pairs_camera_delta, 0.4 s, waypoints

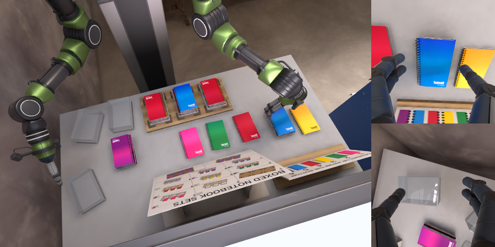R -465 162 747, -14 71 69, -60 -62 51, 102, tips 0 -60 146, 12 59 147, -12 59 146. L 399 -56 881, 5 40 91, 97 -23 4, 97, tips 0 58 146, 12 -57 147, -12 -56 147. Base. Camera 881, -6 -40 -91

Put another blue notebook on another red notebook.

R: position x=+0 y=+0 z=+0 grip=+1 thumb thumb_x=+0 thumb_y=+0 thumb_z=+0 index index_x=+0 index_y=+0 index_z=+0 middle middle_x=+0 middle_y=+0 middle_z=+0 | L: position x=+6 y=+24 z=+19 rotation rx=-0.6 ry=-0.1 rz=-1.0 grip=+1 thumb thumb_x=+0 thumb_y=+0 thumb_z=+0 index index_x=+0 index_y=+0 index_z=+0 middle middle_x=+0 middle_y=+0 middle_z=+0 | base forward=+0 left=+0 turn_left=+0.0
